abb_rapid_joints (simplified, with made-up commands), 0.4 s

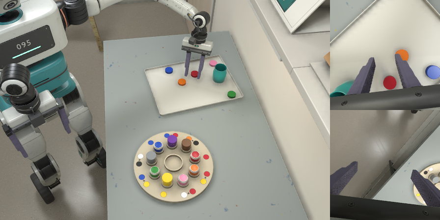R joints 115 25 -95 87 -67 97 -118, 466 -100 313, 0 0 -100, 0 100 0, 128. L joints 90 94 -106 75 -68 71 -81, 352 609 70, 16 -24 -96, -83 -56 0, 48. Torso joints 380. Camera 1108 -157 1123, -49 39 -78, 62 79 1
T_ROB_R: MoveAbsJ [115.2,25.1,-94.7,87.0,-67.5,97.2,-117.6], v10, fine, tool0;
T_ROB_R: g_MoveTo 128.0;
T_ROB_L: MoveAbsJ [89.7,94.3,-106.2,74.6,-68.1,70.7,-81.2], v10, fine, tool0;
T_ROB_L: g_MoveTo 47.7;
Set_torso [379.9];

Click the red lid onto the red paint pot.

T_ROB_R: MoveAbsJ [115.2,25.0,-94.6,86.8,-67.4,97.3,-117.6], v10, fine, tool0;
T_ROB_L: MoveAbsJ [87.3,93.5,-113.2,60.6,-55.2,69.1,-98.4], v200, fine, tool0;
